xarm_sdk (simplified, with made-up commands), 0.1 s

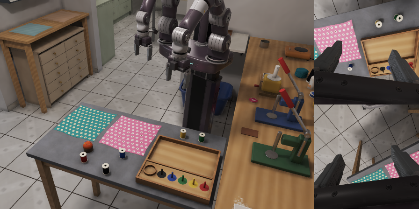R 310 -162 1130, 0 0 -100, 0 100 0, 94. L 464 221 1169, 0 0 -100, 0 100 0, 94. Base. Camera 1344 878 1783, -62 -55 -57, -68 73 3
right.set_servo_cartesian([310.4, -162.3, 1130.3, -180.0, -0.1, -180.0])
right.set_gripper_position(850)
left.set_servo_cartesian([464.3, 221.2, 1168.5, -180.0, -0.1, -180.0])
left.set_gripper_position(850)
base.move(0.0, 0.0, 0.0)

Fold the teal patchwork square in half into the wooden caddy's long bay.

right.set_servo_cartesian([309.9, -161.8, 1130.8, -180.0, 0.0, -180.0])
left.set_servo_cartesian([463.8, 221.6, 1168.9, -180.0, -0.1, -180.0])
base.move(1.2, -1.2, 0.0)
